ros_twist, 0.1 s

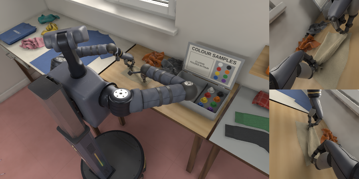R 463 -45 36, 0 0 -100, 75 66 0, 0, tips 15 41 123, 16 55 124, 7 45 63, -10 43 56, -22 42 51. L 528 140 33, 0 0 -100, -80 60 0, 0, tips 17 -49 120, 23 -55 125, 5 -54 124, -10 -43 56, -22 -41 51. Base. Camera -259 -649 1006, 47 47 -75, 61 -79 -11

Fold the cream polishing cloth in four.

right_twist: {linear: {x: -0.008, y: -0.003, z: -0.031}, angular: {x: -0.01, y: -0.05, z: 0.00}}
right_gripper: {position: 0.000}
right_thumb: {thumb_x: 0.000, thumb_y: 0.000, thumb_z: 0.000}
right_index: {index_x: 0.000, index_y: 0.000, index_z: 0.000}
right_middle: {middle_x: 0.000, middle_y: 0.000, middle_z: 0.000}
right_ring: {ring_x: 0.000, ring_y: 0.000, ring_z: 0.000}
right_little: {little_x: 0.000, little_y: 0.000, little_z: 0.000}
left_twist: {linear: {x: -0.001, y: 0.002, z: -0.030}, angular: {x: -0.05, y: -0.02, z: 0.15}}
left_gripper: {position: 0.000}
left_thumb: {thumb_x: 0.000, thumb_y: 0.000, thumb_z: 0.000}
left_index: {index_x: 0.000, index_y: 0.000, index_z: 0.000}
left_middle: {middle_x: 0.000, middle_y: 0.000, middle_z: 0.000}
left_ring: {ring_x: 0.000, ring_y: 0.000, ring_z: 0.000}
left_little: {little_x: 0.000, little_y: 0.000, little_z: 0.000}
cmd_vel: {linear: {x: 0.000, y: 0.000}, angular: {z: 0.00}}
